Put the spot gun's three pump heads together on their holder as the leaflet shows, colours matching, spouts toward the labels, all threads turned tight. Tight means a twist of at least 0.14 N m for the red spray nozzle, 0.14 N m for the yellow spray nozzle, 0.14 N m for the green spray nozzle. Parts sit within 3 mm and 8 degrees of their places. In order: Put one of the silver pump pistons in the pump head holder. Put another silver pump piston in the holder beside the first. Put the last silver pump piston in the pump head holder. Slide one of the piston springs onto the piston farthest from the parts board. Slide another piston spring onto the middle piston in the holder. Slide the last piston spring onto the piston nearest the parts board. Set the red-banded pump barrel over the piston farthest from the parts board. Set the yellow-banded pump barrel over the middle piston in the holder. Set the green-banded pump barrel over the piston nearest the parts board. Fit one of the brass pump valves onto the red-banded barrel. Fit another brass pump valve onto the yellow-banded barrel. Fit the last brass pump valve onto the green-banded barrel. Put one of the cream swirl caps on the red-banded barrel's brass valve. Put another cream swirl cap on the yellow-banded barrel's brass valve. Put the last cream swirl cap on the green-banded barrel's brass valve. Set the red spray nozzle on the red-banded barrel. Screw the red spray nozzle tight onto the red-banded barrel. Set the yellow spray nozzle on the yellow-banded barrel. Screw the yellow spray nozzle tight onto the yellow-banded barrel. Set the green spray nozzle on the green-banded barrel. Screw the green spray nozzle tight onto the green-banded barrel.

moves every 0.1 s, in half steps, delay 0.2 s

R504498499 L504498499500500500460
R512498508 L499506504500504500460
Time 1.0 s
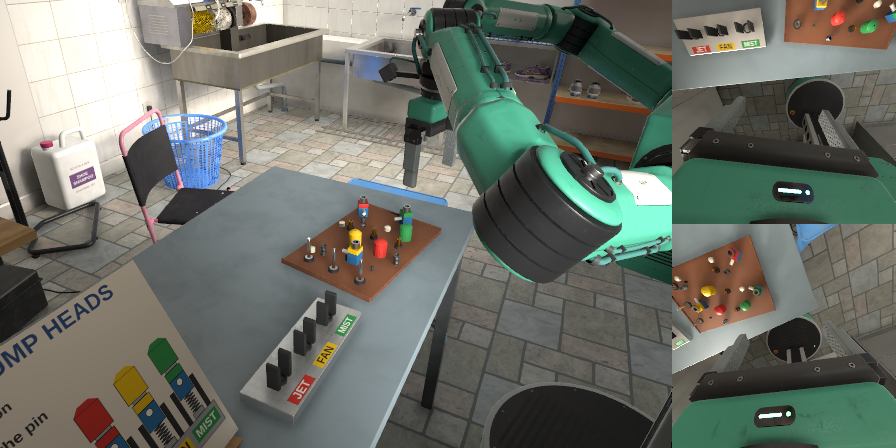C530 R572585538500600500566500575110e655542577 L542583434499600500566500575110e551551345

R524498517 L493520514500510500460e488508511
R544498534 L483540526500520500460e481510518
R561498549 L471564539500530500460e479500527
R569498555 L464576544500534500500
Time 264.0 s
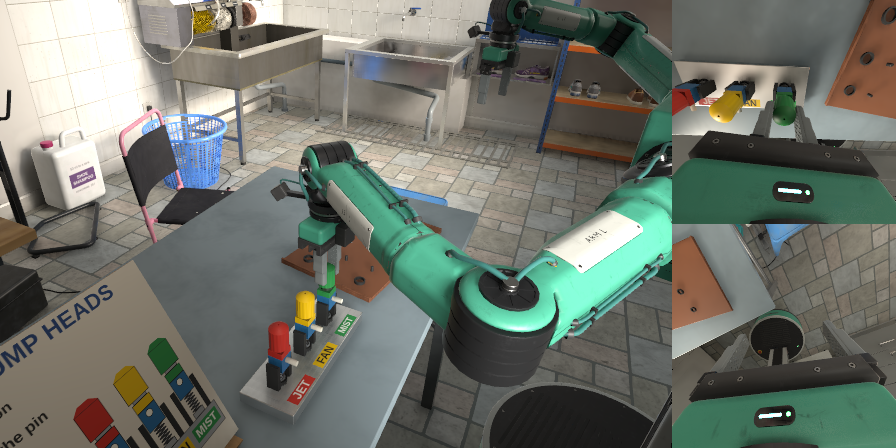C530 R606585565500600500566500575110e692547594 L500631425499600499562502579030e546584345

L502502500500602500500
L502502500500602502500e496494503
L504502499500602502500
L504502499500602500500
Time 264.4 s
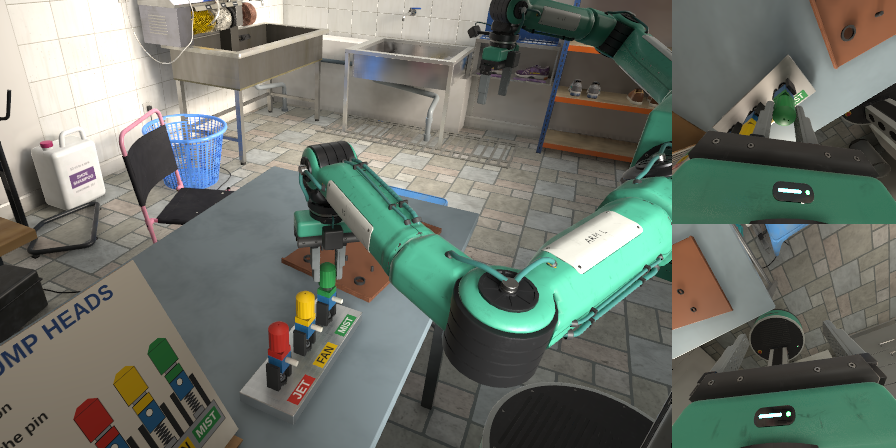C530 R606585565500600500566500575110e692547594 L500631425499600499599501513030e546584345

L502502500500602500500
L502502500500602500500
L502502500500602502500
L504502499500602502500
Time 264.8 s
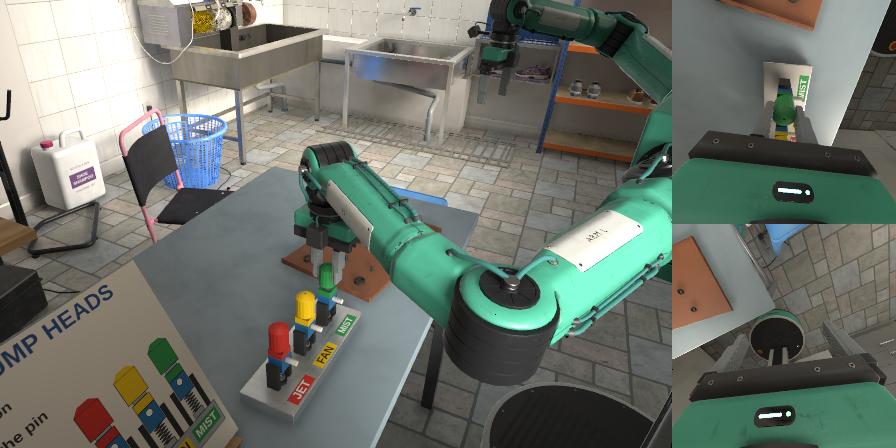C530 R606585565500600500566500575110e692547594 L500631425499600500580500440030e546583345

L504502499500602502500
L502502500500602502500
L502502500500600502500
L502502500500600502500
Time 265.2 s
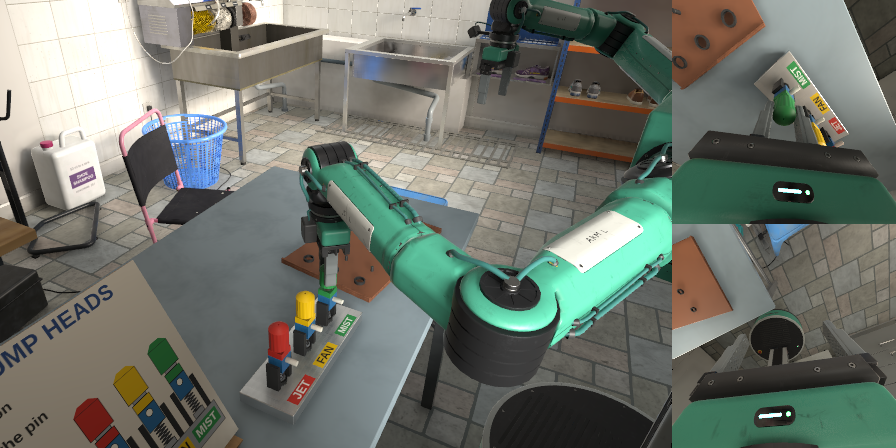C530 R606585565500600500566500575110e692547594 L500631425499600500515500401030e546584345

L502502500500602502500
L502502500500596502500
L502502500500558500500
L502500500500520500500
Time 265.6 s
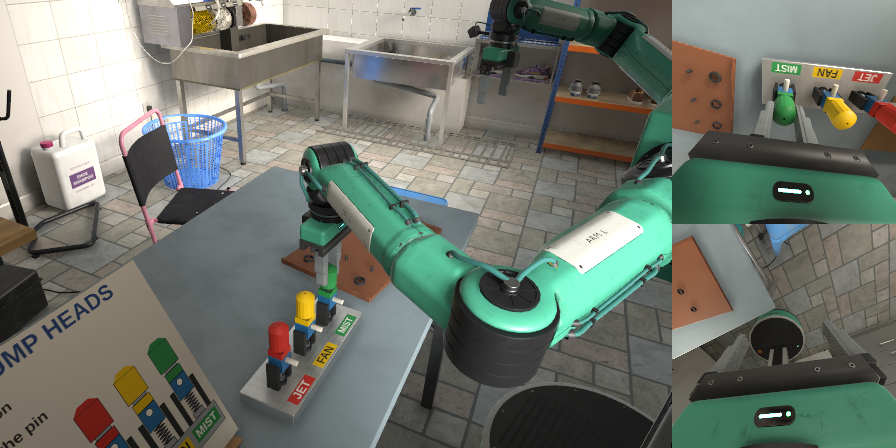C530 R606585565500600500566500575110e692547594 L500631425499600500443499418030e546584345

hold
hold
L502502500500500500512
hold
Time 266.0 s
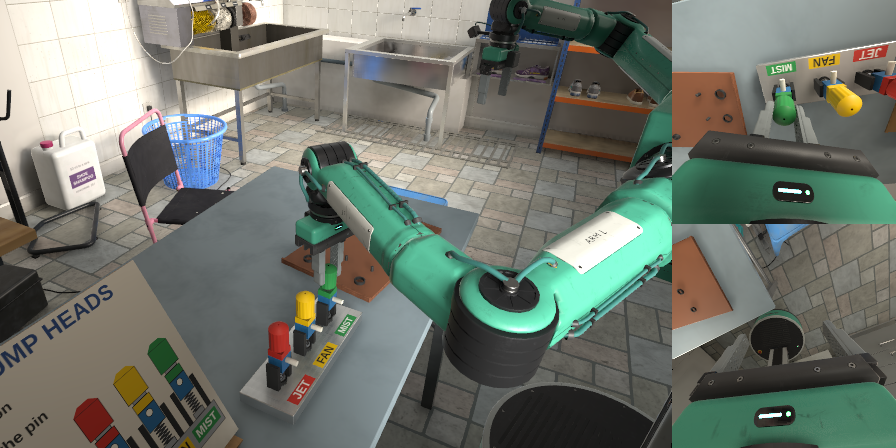C530 R606585565500600500566500575110e692547594 L500631425499600500429499429030e546584345

hold
hold
L504496499498492502500e496492503
L502496500498456500500
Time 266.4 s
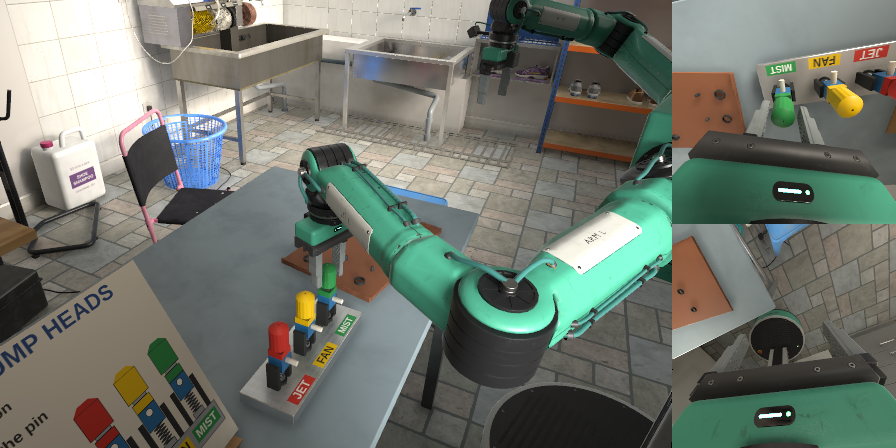C530 R606585565500600500566499575110e692547594 L500632425499600500429499429042e546584345

L502496502500416500500
L502498502500398500500
L502498500500396500500
L502496500500396500500
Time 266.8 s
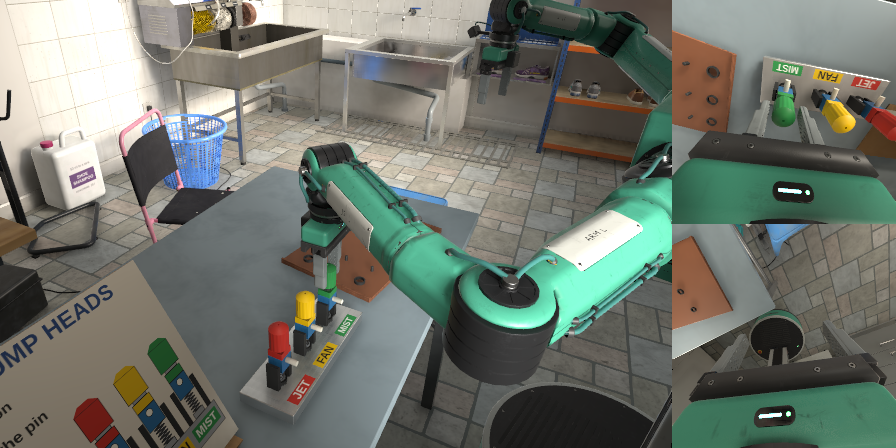C530 R606585565500600500566500575110e692547594 L500631425499600499466499406042e546583345

L504496499500396500500
L504498499500396500500
L502498500500396498500
L502498502500394498500
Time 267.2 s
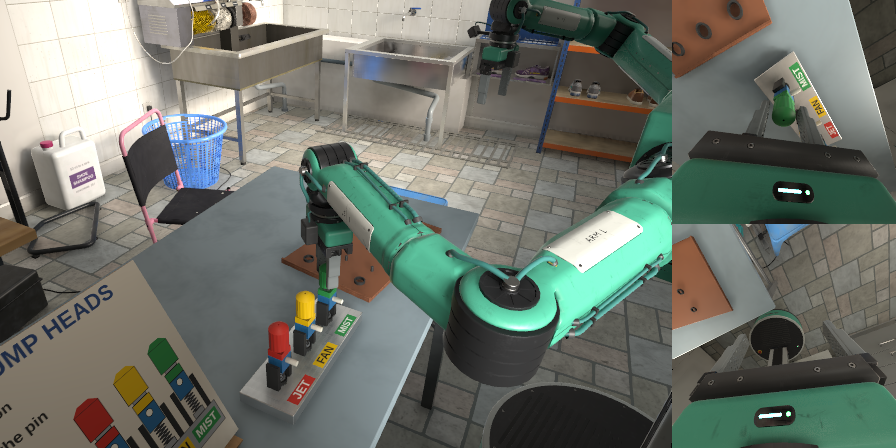C530 R606585565500600500566500575110e692547594 L500631425498600499544500410042e546584345

L502498502500396500500
L502498500500396500500
L504498499500396498500
L504498499500396498500e496496503
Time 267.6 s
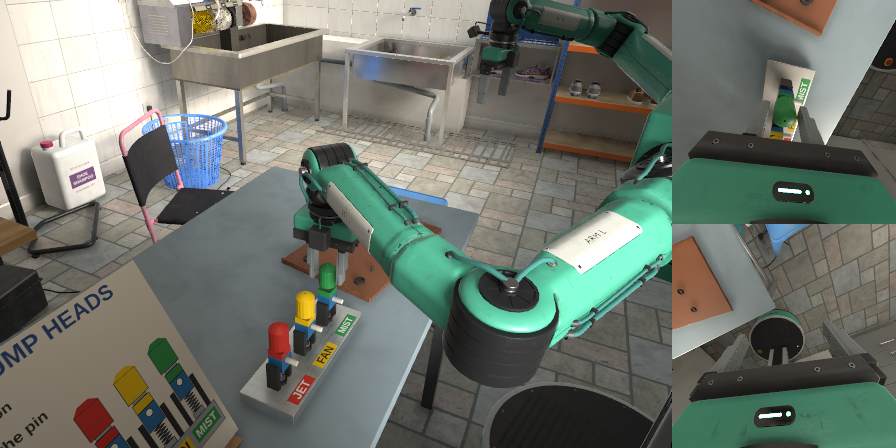C530 R606585565500600500566500575110e692547594 L500631425498600500595501470042e546584345

L502496500498396500500
L502496502498396500500
L502498502500396498500
L502498500500396500500
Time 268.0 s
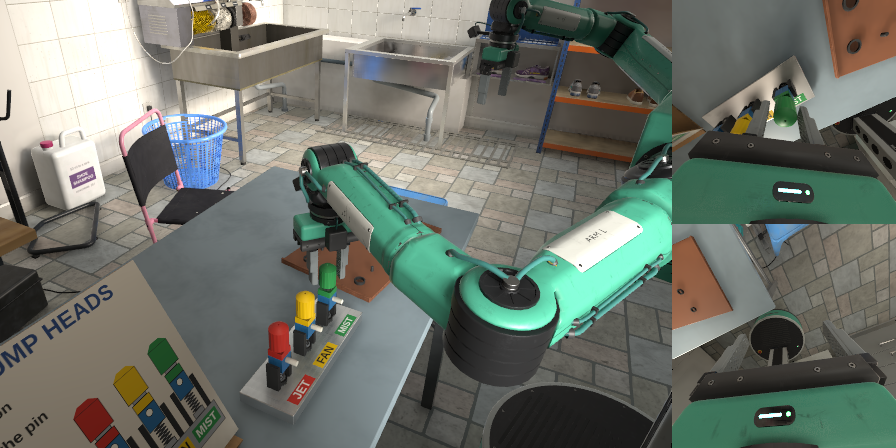C530 R606585565500600500566500575110e692547594 L500631425498600499588502548042e546583345

L504498499500396500500
L504498499500396500500
L502496500500396500500
L502496502500396500500
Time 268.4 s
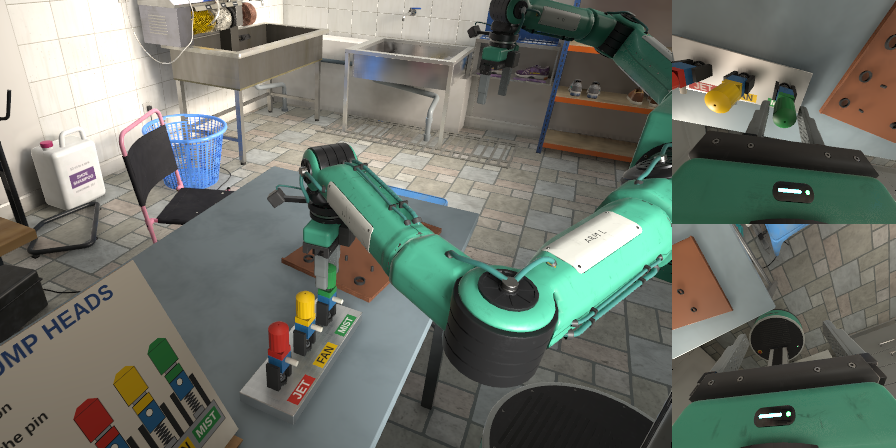C530 R606585565500600500566500575110e692547594 L500631425499600499527501596042e546584345

L502498502500396500500
L502498500500394500500
L502498500500394500500e498494500
L504498499500396500500
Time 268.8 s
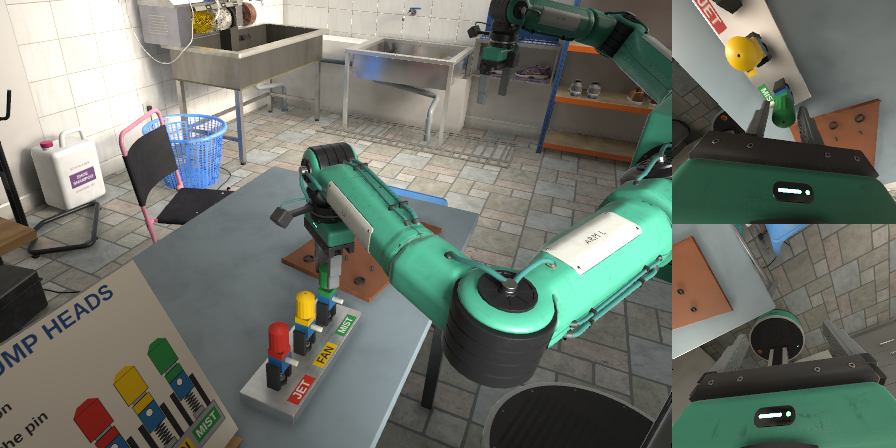C530 R606585565500600500566500575110e692547594 L500631425498600499449500586042e546584345

L504496499500396500500
L502498500500396500500
L502498502500402500500
L502498502500442500500
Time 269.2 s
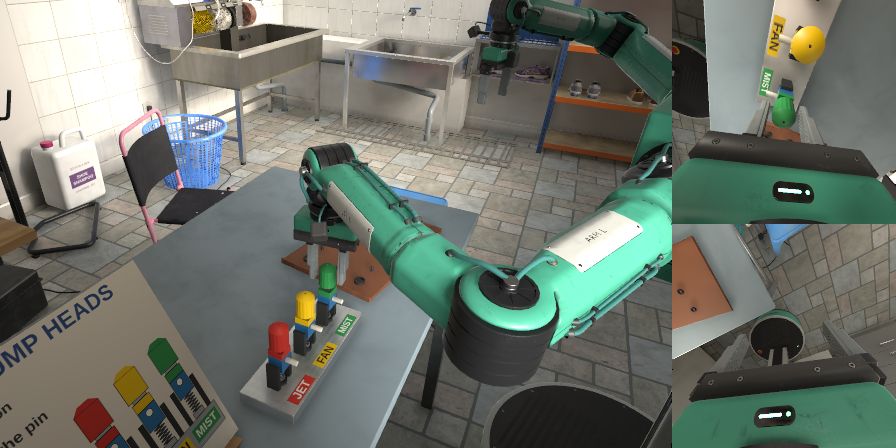C530 R606585565500600500566500575110e692547594 L500631424499600499403499523042e546584345

L502496500500480500500
hold
L504498499500502500483
hold
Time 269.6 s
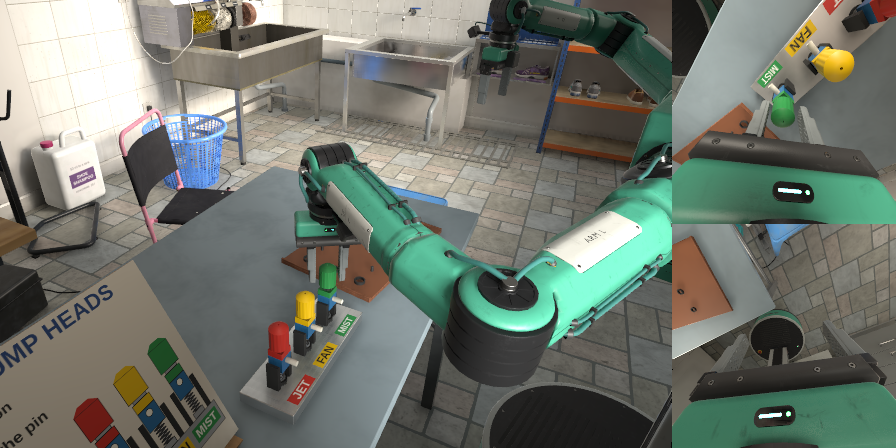C530 R606585565500600500566500575110e692547594 L500631425499600499401499485042e546584345

hold
hold
L502498502500506500500
L502498502500544500500
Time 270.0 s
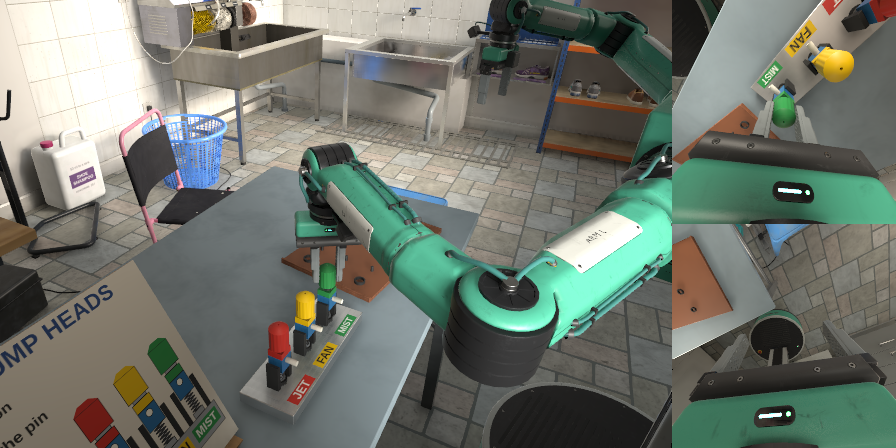C530 R606585565500600500566500575110e692547594 L500631424499600499401499486030e546584345

L502498502500584502500
L502498500502602502500
L502498500502604500500
L502498500500604500500
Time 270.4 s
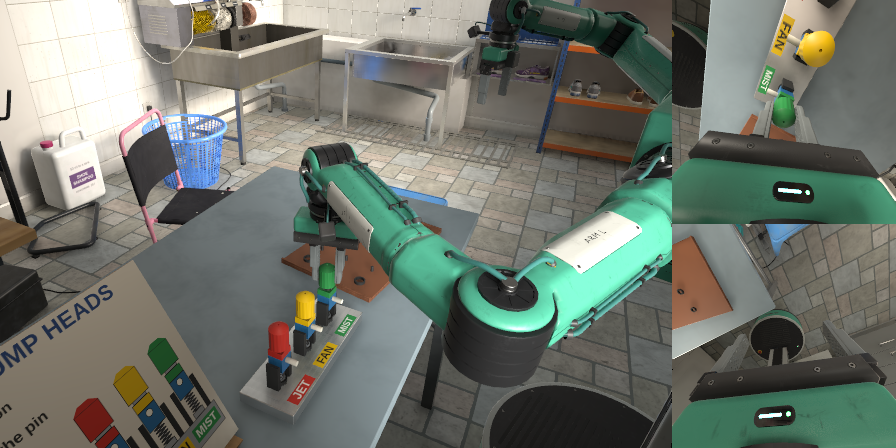C530 R606585565500600500566500575110e692547594 L500631425498600499408499539030e546584345

L504498501500604500500
L504498499500606502500
L504498499500604502500
L502498500500604500500e495494505
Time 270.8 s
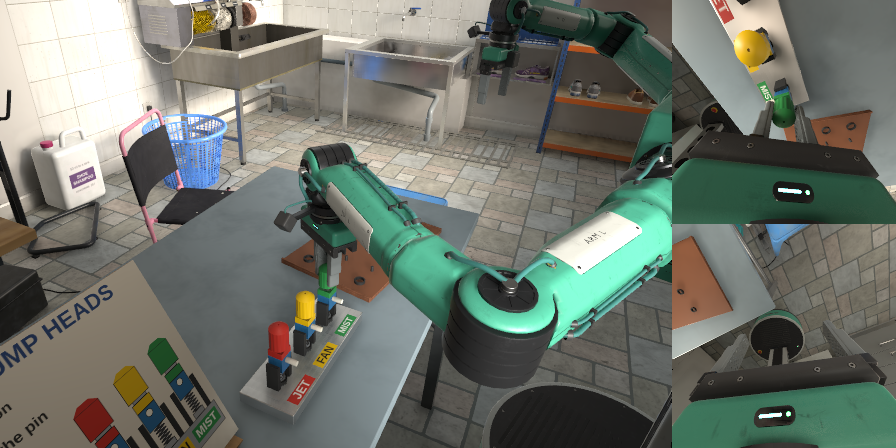C530 R606585565500600500566500575110e692547594 L500631425499600499455500589030e546584345

L502498500498604500500
L502498500500604500500
L502498500500606502500
L502498500500604502500
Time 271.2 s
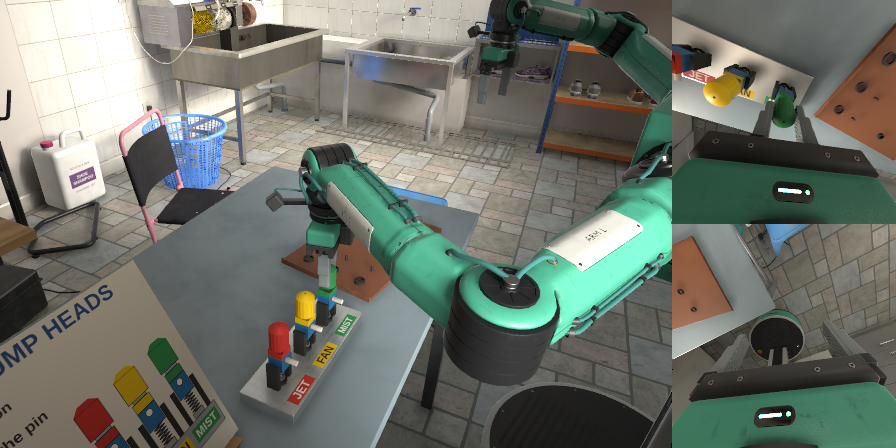C530 R606585565500600500566500575110e692547594 L500632425499600500542501591030e546583345

L502498500498604502500
L502498500498604502500
L502498498500604502500
L502498498500606502500
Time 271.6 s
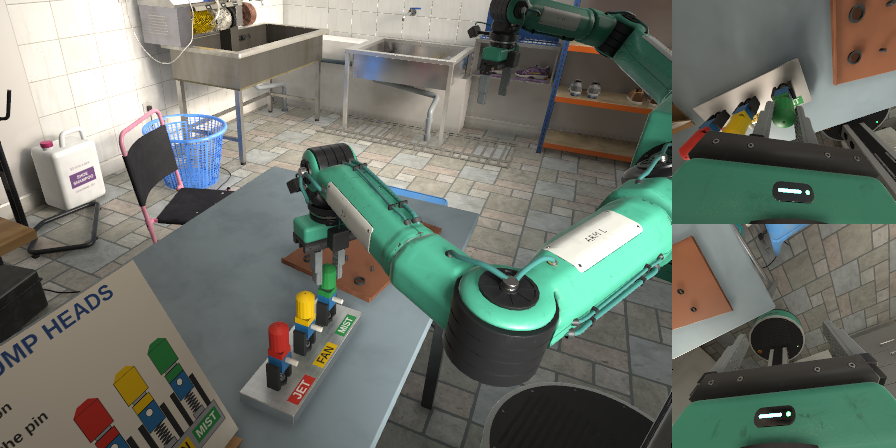C530 R606585565500600500566500575110e692547594 L500632425499600500591501542030e546584345

L502498498498606502500
L502498500498604502500
L502498500500604502500
L502496500500604502500
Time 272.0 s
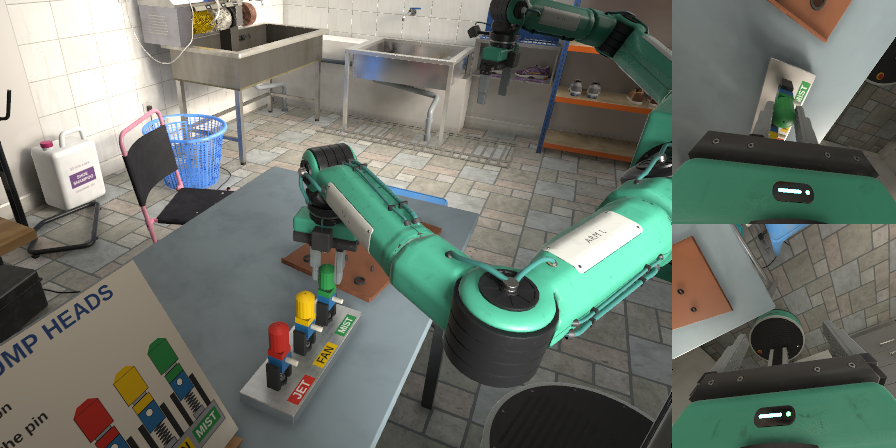C530 R606585565500600500566500575110e692547594 L500632425499600500593501463030e546584345

L502496500500606502500e496496503
L502498500500606502500
L502496500500604502500
L502496500500604502500
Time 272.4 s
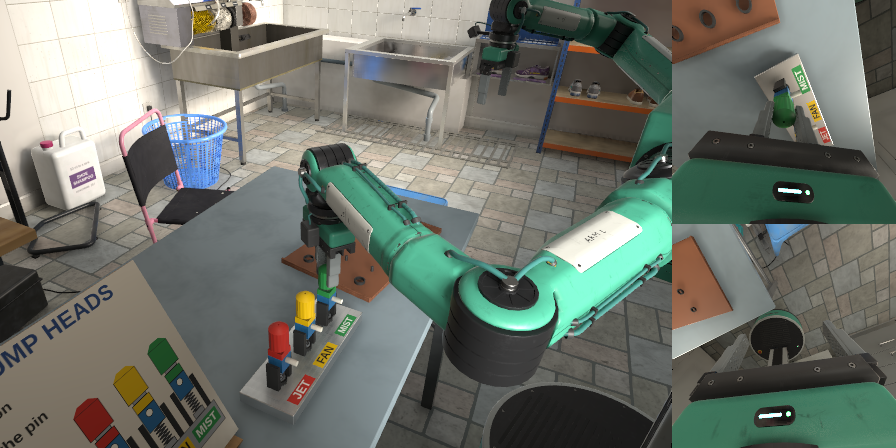C530 R606585565500600500566500575110e692547594 L500632425499600500538500407030e546584345

L502498500500604502500
L502498500500604502500
L504498499500598502500
L504496499500560502500
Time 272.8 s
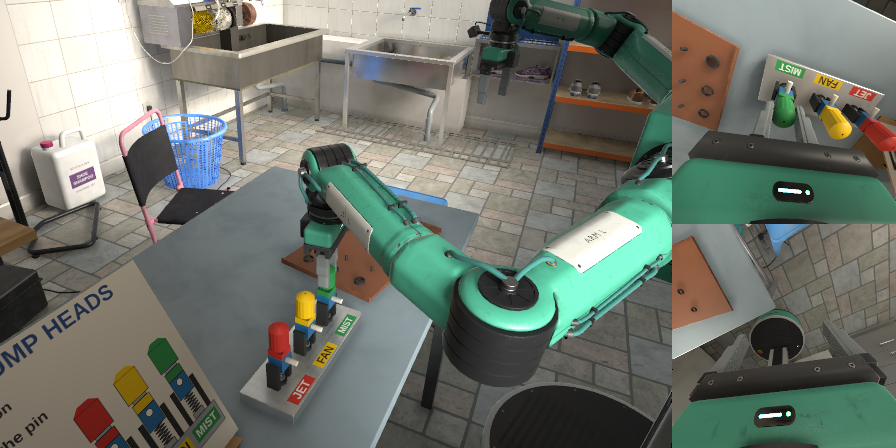C530 R606585565500600500566500575110e692547594 L500632425499600499460499408030e546584345

L502496500500520500500
hold
hold
L502496500500500500512
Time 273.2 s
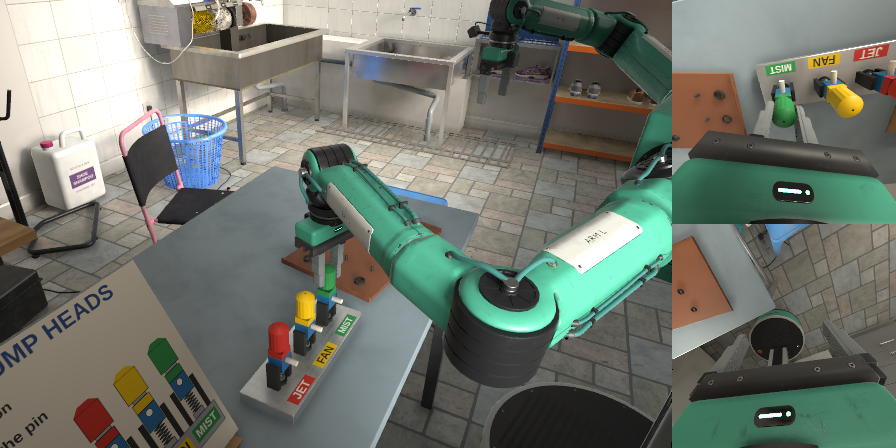C530 R606585565500600500566500575110e692547594 L500632425499600499429499430030e546584345

hold
hold
L504498501
L504498501500492502500
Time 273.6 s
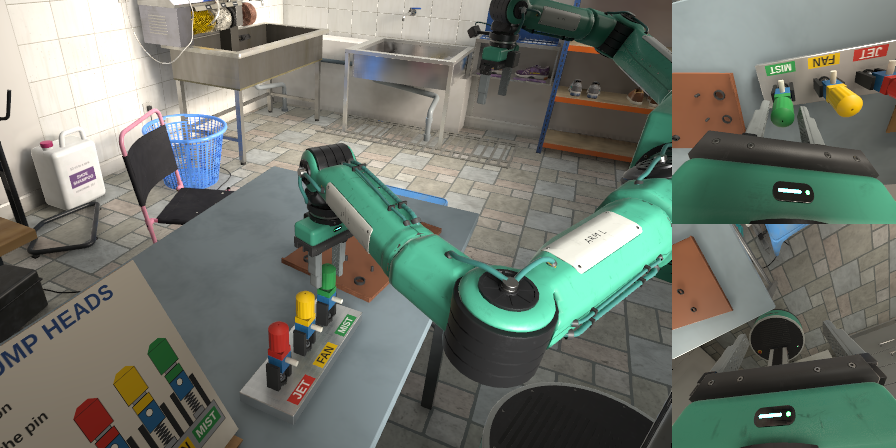C530 R606585565500600500566500575110e692547594 L500632424499600499429499430042e546584345

L502498502500456500500
L502498500500416500500
L502498500498398500500
L504498499498396498500e496496503
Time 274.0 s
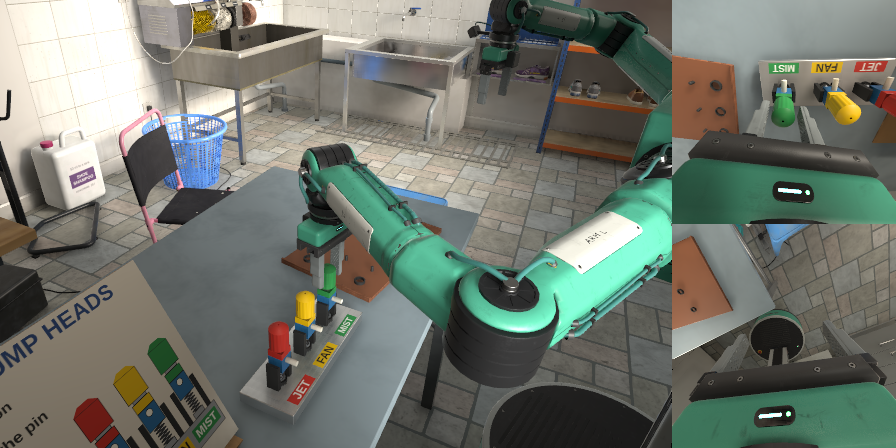C530 R606585565500600500566500575110e692547594 L500632425499600500448499415042e546584345

L504498499500396498500
L502496500500394500500
L502498502500394500500
L502498502500396500500
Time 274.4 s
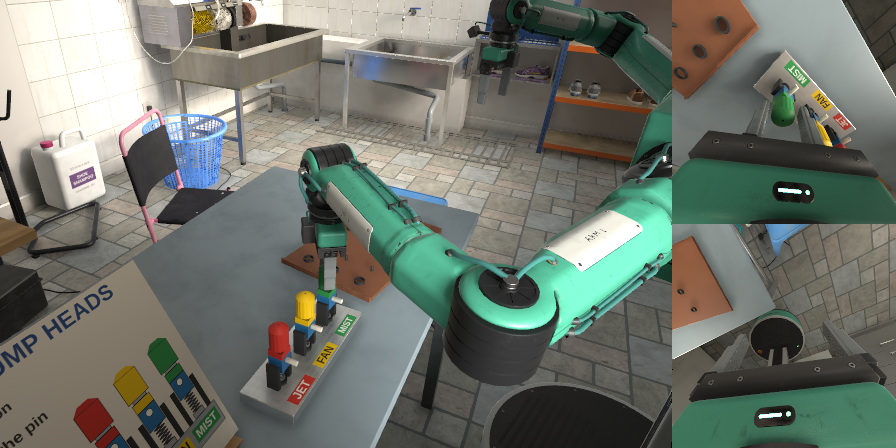C530 R606585565500600500566500575110e692547594 L500632424499600499525500403042e546583345

L502498500500396500500
L504498499500396500500
L504496499500396498500
L502496500500394498500
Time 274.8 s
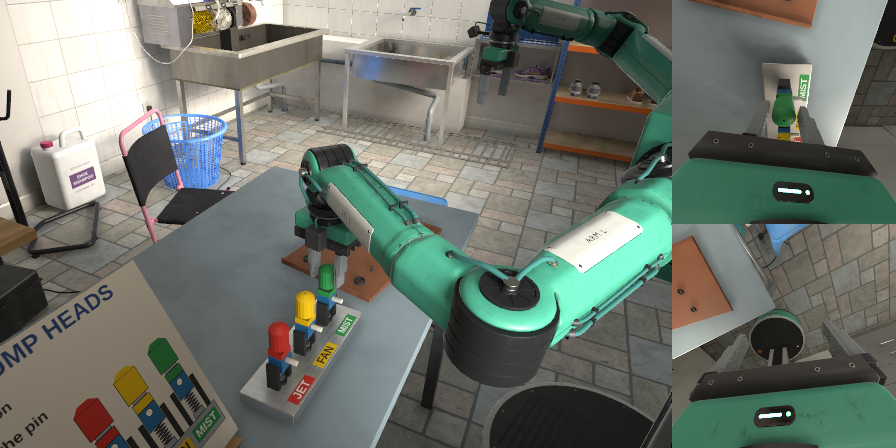C530 R606585565500600500566500575110e692547594 L500632425498600500587501451042e546584345

L502498502498396498500
L502498502498396500500
L502498500500396500500
L504496499500394500500e498494500
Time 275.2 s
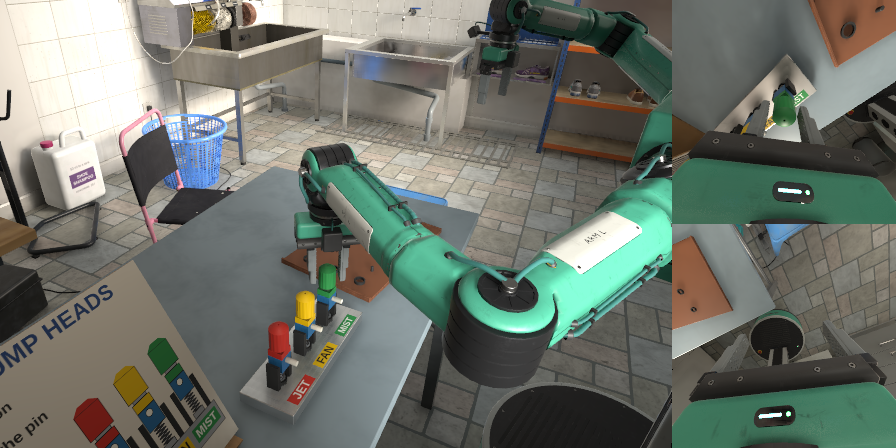C530 R606585565500600500566500575110e692547594 L500632425499600499596501529042e546584345

L504496499500396500500
L502496500500396500500
L502498500500396498500
L502498502500396498500
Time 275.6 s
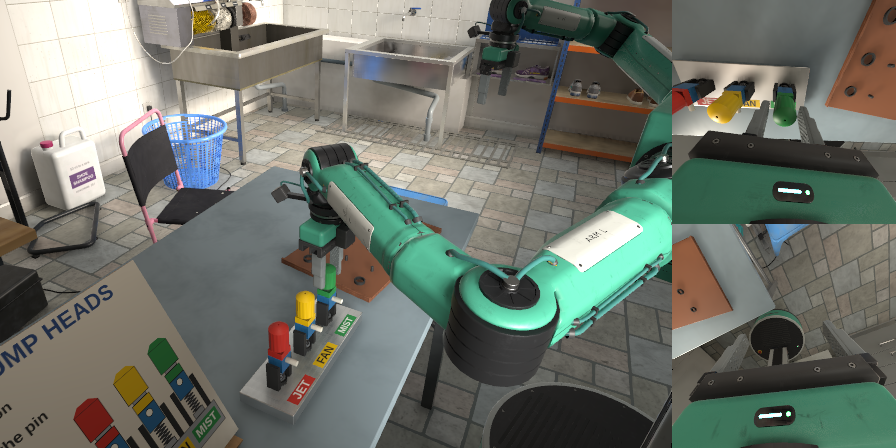C530 R606585565500600500566500575110e692547594 L500632424498600499536501593042e546584345

L502498502500396500500
L502498500500396500500
L504498499500396500500
L504496499500396500500
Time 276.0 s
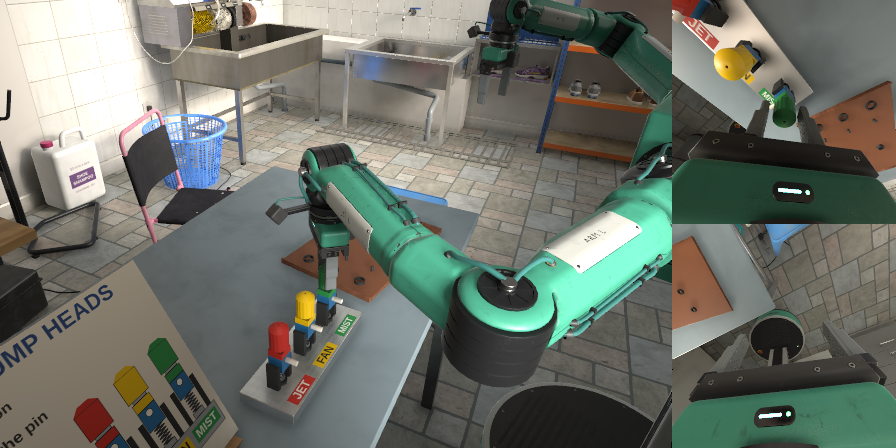C530 R606585565500600500566500575110e692547594 L500632425499600499467500594042e546584345

L502496500500396500500
L502498500500394500500
L502498502500394500500
L502498502500402500500e496494503
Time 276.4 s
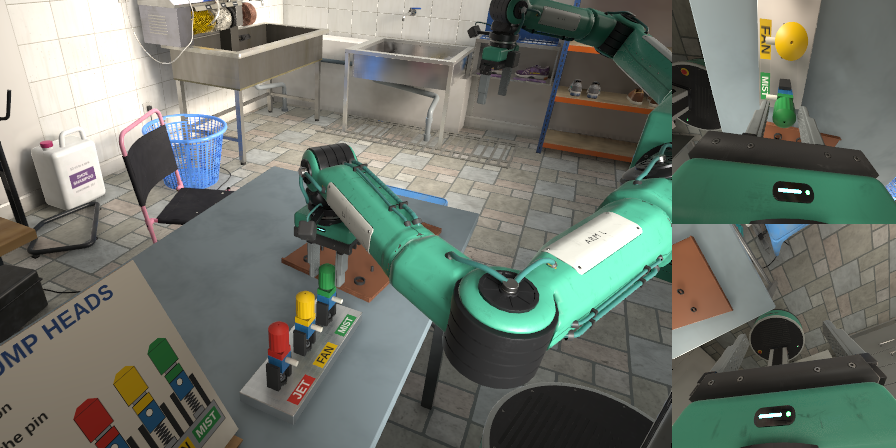C530 R606585565500600500566500575110e692547594 L500632424499600499409499541042e546584345

L504498499500442500500
L502496500500480500500
hold
L502498502500502500483
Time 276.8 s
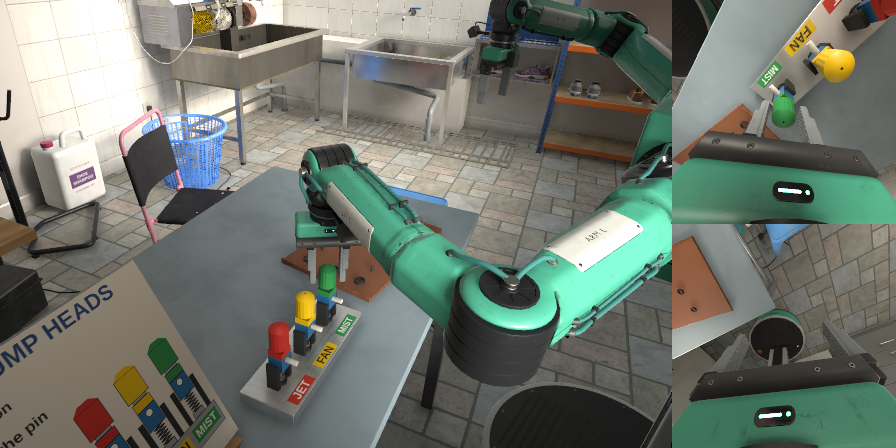C530 R606585565500600500566500575110e692547594 L500632424499600499401499486042e546583345

hold
L504496499
hold
L502496500500506500500
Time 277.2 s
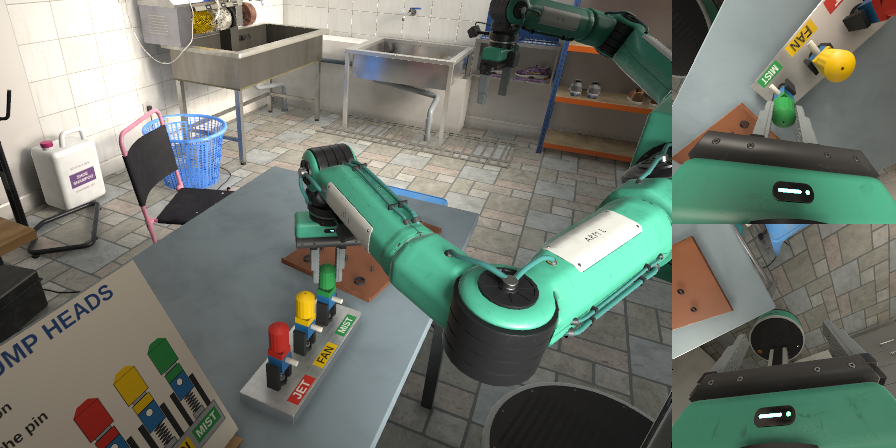C530 R606585565500600500566500575110e692547594 L500632425499600499401499486030e546584345

L502498500500544500500
L502498500500584502500
L502498500500600502500
L502496500500604502500
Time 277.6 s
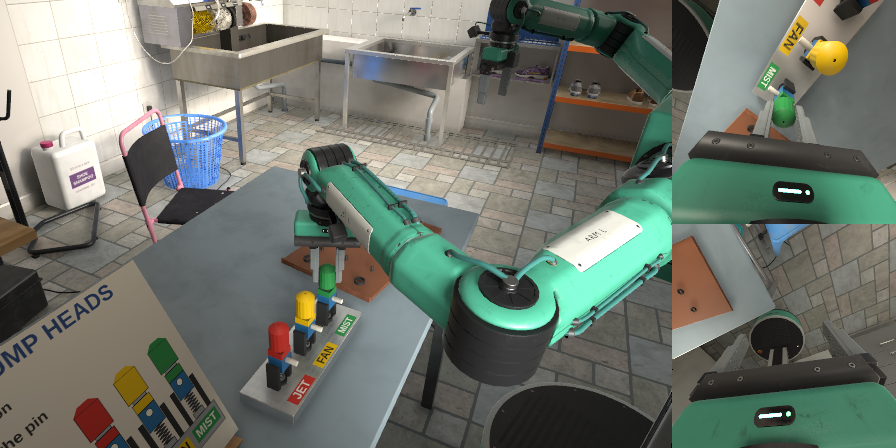C530 R606585565500600500566500575110e692547594 L500632425499600499400499509030e546584345

L502496500500606502500
L502498500500606502500
L502498500500604500500
L502496500500604500500
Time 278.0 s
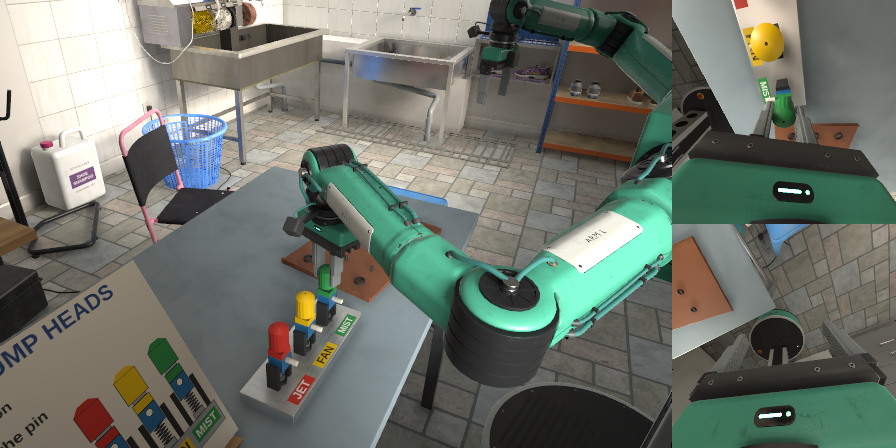C530 R606585565500600500566500575110e692547594 L500632425499600500438499578030e546584345

L504496499500604502500
L504498499500606502500
L504498499498604502500
L502498500498606502500
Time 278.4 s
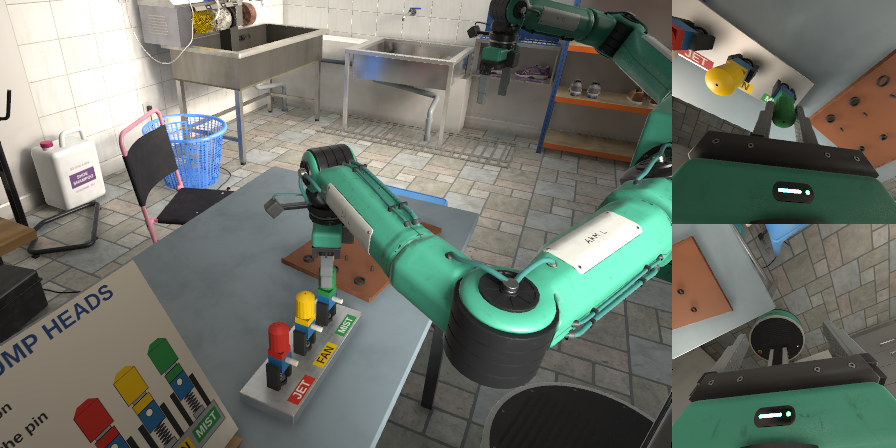C530 R606585565500600500566500575110e692547594 L500632425499600500513500599030e546584345

L502496500500606500500e495496505
L502496500500604500500
L502496500500604502500
L504498499498604502500
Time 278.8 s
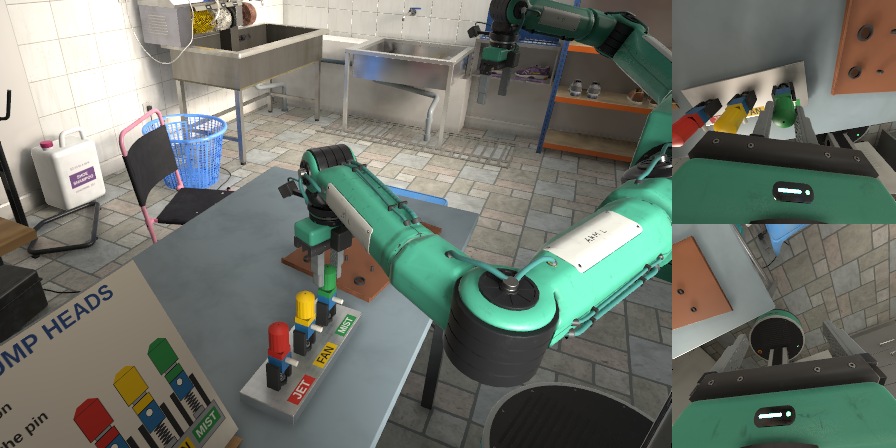C530 R606585565500600500566500575110e692547594 L500632425499600500581501559030e546584345

L502498500498604502500
L502498500500604502500
L502498500500604502500
L502496500500606502500
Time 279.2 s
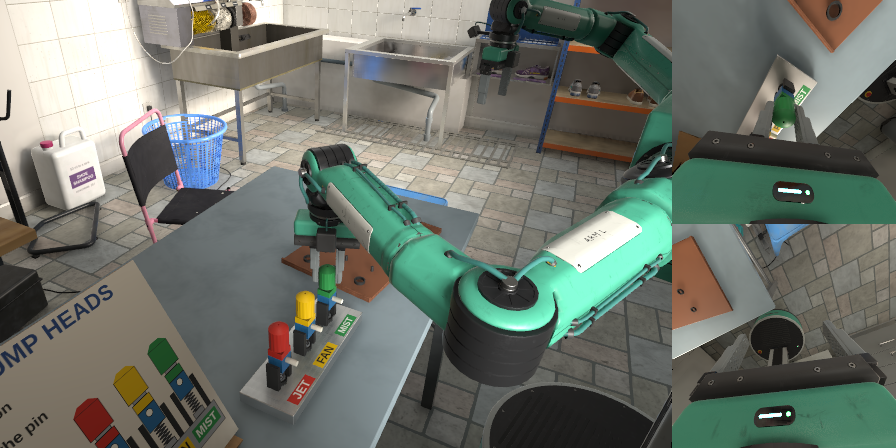C530 R606585565500600500566500575110e692547594 L500632425499600500596501474030e546584345

L502496500500606502500
L502498500500604502500
L502498500500604502500
L502498500500604502500e496494503
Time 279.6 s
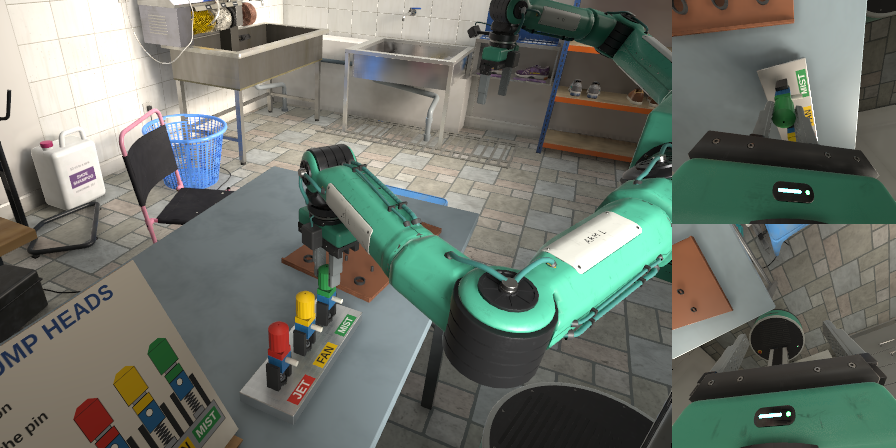C530 R606585565500600500566500575110e692547594 L500632425499600500556500417030e546584345

L502496500500604502500
L504496499500604502500
L504498499500606502500
L502498500500598502500
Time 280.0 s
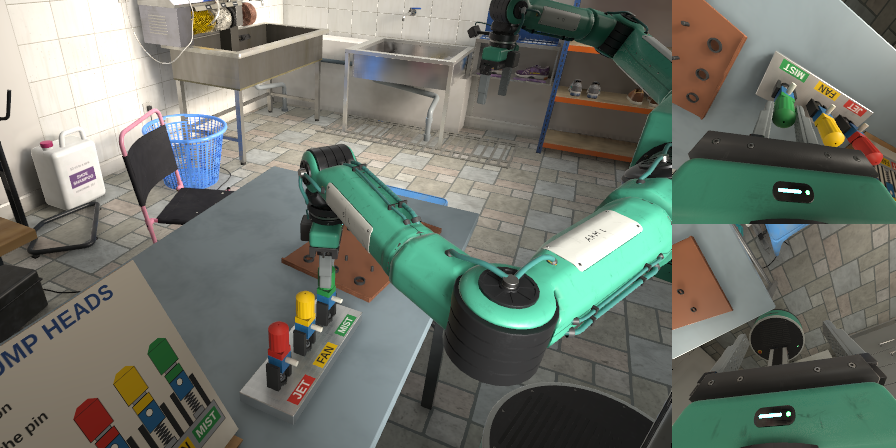C530 R606585565500600500566500575110e692547594 L500632425499600500479500402030e546583345

L502496500500560500500
L502496500500520500500
hold
hold
